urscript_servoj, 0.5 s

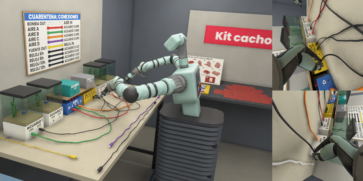R joints 76 87 -73 107 66 -30 -8, 620 -321 895, 60 -31 -74, 46 89 0, 0, tips 13 32 104, 13 48 105, 6 37 54. L joints 69 70 -57 113 58 -56 10, 613 204 897, 61 31 -73, -44 90 0, 0, tips 13 -31 104, 14 -46 105, 6 -38 53. Torso joints 166. Base. Camera -149 1735 1501, 30 -91 -30, -94 -33 7
servoj([1.3268, 1.5121, -1.2687, 1.8646, 1.1505, -0.5207, -0.1318]) # right
rq_move(255) # right
set_thumb([0.013, 0.032, 0.104]) # right
set_index([0.013, 0.048, 0.105]) # right
set_middle([0.006, 0.037, 0.054]) # right
servoj([1.2119, 1.2193, -0.9946, 1.9741, 1.0064, -0.9760, 0.1822]) # left
rq_move(255) # left
set_thumb([0.013, -0.031, 0.104]) # left
set_index([0.014, -0.046, 0.105]) # left
set_middle([0.006, -0.038, 0.053]) # left
set_torso([0.166])
set_base([0.000, 0.000, 0.0000])

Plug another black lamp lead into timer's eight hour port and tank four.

servoj([1.3752, 1.4223, -1.3208, 1.6632, 2.0306, -0.4360, -1.2241]) # right
rq_move(254) # right
set_thumb([0.013, 0.035, 0.103]) # right
set_index([0.014, 0.045, 0.104]) # right
set_middle([0.006, 0.037, 0.056]) # right
servoj([1.3225, 1.1649, -1.1087, 1.7804, 1.4166, -0.6707, -0.5162]) # left
rq_move(254) # left
set_thumb([0.013, -0.039, 0.101]) # left
set_index([0.015, -0.039, 0.102]) # left
set_middle([0.006, -0.038, 0.052]) # left
set_base([0.000, 0.000, -0.0001])
